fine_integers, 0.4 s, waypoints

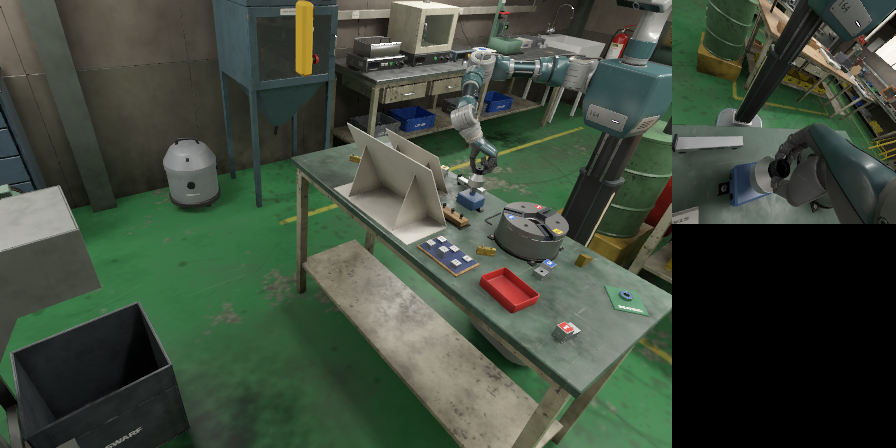R 457 -145 971, -1 0 -100, -85 52 1, 20, tips 15 28 124, 24 64 126, 6 64 125, -10 40 62, -21 39 55. Base. Camera 1560 752 1618, -41 -71 -58, -89 46 6
45688,-14532,97148,15362,-27318,-98,2016,1535,2838,12414,2416,6356,12576,647,6352,12510,-958,3997,6186,-2072,3949,5548,0,0,0

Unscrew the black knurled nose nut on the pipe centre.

45714,-14567,97196,26433,-16921,-17,516,1636,4133,12091,2280,5540,12354,638,5876,12361,-950,4094,5717,-2074,4003,5216,21,-12,1
